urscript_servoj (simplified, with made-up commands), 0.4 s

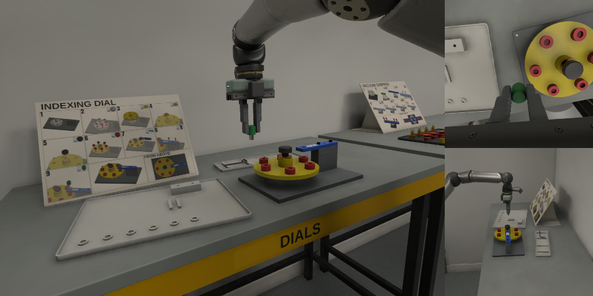R joints 24 61 -87 86 61 90 -10, 248 -520 168, 1 0 -100, -99 14 -1, 21. Torso joints 499. Camera 587 10 260, -42 -88 -22, -89 44 -6
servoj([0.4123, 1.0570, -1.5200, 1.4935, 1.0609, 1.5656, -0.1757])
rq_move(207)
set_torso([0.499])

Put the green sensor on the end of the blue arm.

servoj([0.5104, 0.9972, -1.5135, 1.6560, 1.0057, 1.4811, -0.5539])
rq_move(254)
